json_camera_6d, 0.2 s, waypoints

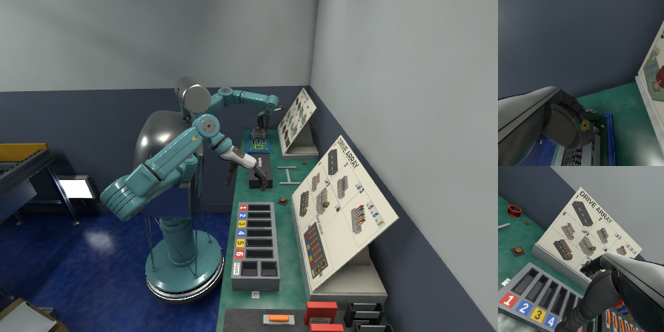R -12 58 798, 3 86 52, 98 7 -18, 96, tips 15 -12 123, 21 106 124, 4 106 125. L 97 -256 1654, 3 86 52, 55 42 -72, 23, tips 15 -28 124, 24 -65 125, 6 -66 125. Base. Camera 701, -3 -86 -52
{"right": {"position": [-0.012, 0.058, 0.798], "rotation": [0.188, -0.511, 0.839, 0.982, 0.072, -0.176], "gripper": 0.096, "thumb": [0.015, -0.012, 0.123], "index": [0.021, 0.106, 0.124], "middle": [0.004, 0.106, 0.125]}, "left": {"position": [0.097, -0.256, 1.654], "rotation": [0.835, -0.305, 0.458, 0.549, 0.418, -0.723], "gripper": 0.023, "thumb": [0.015, -0.028, 0.124], "index": [0.024, -0.065, 0.125], "middle": [0.006, -0.066, 0.125]}, "base": [0.000, 0.000, 0.000]}

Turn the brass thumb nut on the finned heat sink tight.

{"right": {"position": [-0.012, 0.057, 0.798], "rotation": [0.188, -0.511, 0.839, 0.982, 0.072, -0.176], "gripper": 0.096, "thumb": [0.015, -0.012, 0.123], "index": [0.021, 0.106, 0.124], "middle": [0.004, 0.106, 0.125]}, "left": {"position": [0.096, -0.254, 1.655], "rotation": [0.836, -0.303, 0.457, 0.548, 0.418, -0.725], "gripper": 0.014, "thumb": [0.015, -0.033, 0.124], "index": [0.024, -0.061, 0.125], "middle": [0.006, -0.061, 0.125]}, "base": [0.000, 0.000, 0.000]}
